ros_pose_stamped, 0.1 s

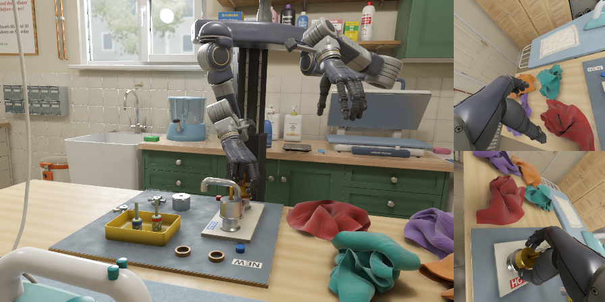R 400 -192 86, 0 -1 -100, 95 31 0, 48, tips 15 16 124, 24 79 126, 6 78 125, -10 43 57, -22 42 52. L 545 -15 310, 0 0 -100, -100 0 0, 96, tips 15 12 123, 21 -106 124, 4 -106 125, -13 -107 122, -28 -104 102. Base. Camera 1223 -492 352, -94 28 -18, 28 96 3
right_pose: {position: {x: 0.4003, y: -0.1924, z: 0.0865}, orientation: {x: 0.587, y: 0.809, z: -0.003, w: 0.004}}
right_gripper: {position: 0.0479}
right_thumb: {thumb_x: 0.0148, thumb_y: 0.0155, thumb_z: 0.1243}
right_index: {index_x: 0.0237, index_y: 0.0786, index_z: 0.1256}
right_middle: {middle_x: 0.0064, middle_y: 0.0782, middle_z: 0.1250}
right_ring: {ring_x: -0.0099, ring_y: 0.0430, ring_z: 0.0569}
right_little: {little_x: -0.0218, little_y: 0.0419, little_z: 0.0519}
left_pose: {position: {x: 0.5454, y: -0.0149, z: 0.3097}, orientation: {x: 0.707, y: -0.707, z: -0.001, w: 0.000}}
left_gripper: {position: 0.0960}
left_thumb: {thumb_x: 0.0150, thumb_y: 0.0120, thumb_z: 0.1231}
left_index: {index_x: 0.0211, index_y: -0.1056, index_z: 0.1242}
left_middle: {middle_x: 0.0040, middle_y: -0.1062, middle_z: 0.1253}
left_ring: {ring_x: -0.0126, ring_y: -0.1069, ring_z: 0.1215}
left_little: {little_x: -0.0282, little_y: -0.1044, little_z: 0.1022}
base: {forward: 0.0000, left: 0.0000, turn_left: 0.000}

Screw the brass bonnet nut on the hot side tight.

right_pose: {position: {x: 0.4012, y: -0.1937, z: 0.0869}, orientation: {x: 0.410, y: 0.912, z: -0.002, w: 0.004}}
right_gripper: {position: 0.0484}
right_thumb: {thumb_x: 0.0149, thumb_y: 0.0150, thumb_z: 0.1243}
right_index: {index_x: 0.0237, index_y: 0.0789, index_z: 0.1256}
right_middle: {middle_x: 0.0064, middle_y: 0.0788, middle_z: 0.1249}
right_ring: {ring_x: -0.0099, ring_y: 0.0420, ring_z: 0.0609}
right_little: {little_x: -0.0208, little_y: 0.0389, little_z: 0.0558}
left_pose: {position: {x: 0.5461, y: -0.0159, z: 0.3095}, orientation: {x: 0.707, y: -0.707, z: -0.002, w: 0.000}}
base: {forward: 0.0001, left: 0.0000, turn_left: 0.000}
